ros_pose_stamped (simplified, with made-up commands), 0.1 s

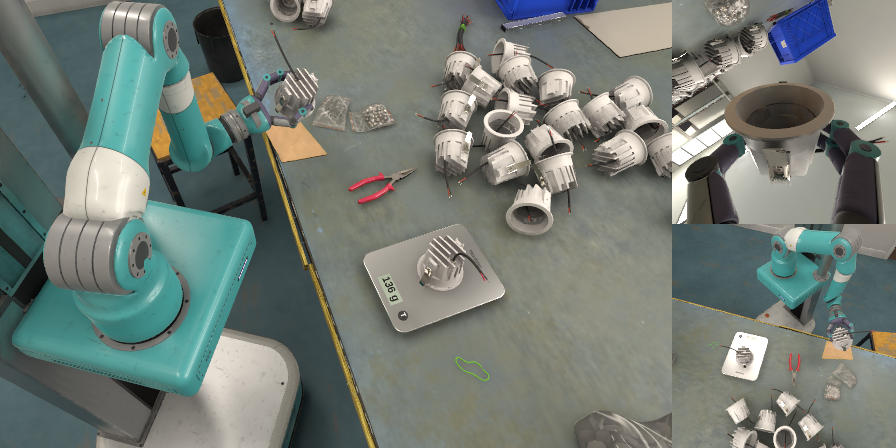R 172 475 924, 67 74 11, -70 57 42, 61, tips 0 -40 122, 10 37 123, -10 34 123. Camera 425 -240 1568, -13 55 -83, 97 23 0
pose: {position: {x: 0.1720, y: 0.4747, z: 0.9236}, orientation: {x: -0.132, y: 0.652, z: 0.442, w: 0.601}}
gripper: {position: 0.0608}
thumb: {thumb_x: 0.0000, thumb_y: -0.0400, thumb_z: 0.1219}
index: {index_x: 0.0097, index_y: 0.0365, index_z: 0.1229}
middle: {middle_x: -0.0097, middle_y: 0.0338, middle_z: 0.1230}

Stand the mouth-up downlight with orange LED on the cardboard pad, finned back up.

pose: {position: {x: 0.1480, y: 0.4887, z: 0.9066}, orientation: {x: -0.186, y: 0.634, z: 0.393, w: 0.640}}
gripper: {position: 0.0463}
thumb: {thumb_x: 0.0000, thumb_y: -0.0041, thumb_z: 0.1122}
index: {index_x: 0.0097, index_y: 0.0065, index_z: 0.1159}
middle: {middle_x: -0.0097, middle_y: 0.0059, middle_z: 0.1160}
